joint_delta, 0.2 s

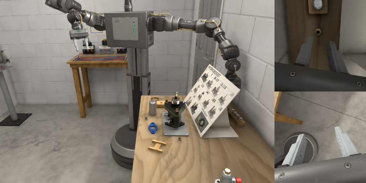R joints 124 34 -110 121 -55 8 -49, 509 -136 384, 28 33 -90, 77 -64 0, 56. L joints 82 86 -121 64 -41 17 -96, 330 785 76, 21 3 -98, 13 -99 0, 29. Torso joints 897. Base. Camera 1542 676 630, -84 -35 -41, -37 93 -3

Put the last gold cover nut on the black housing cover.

R500501500501500500500500 L451442478425537557505500 B500500500
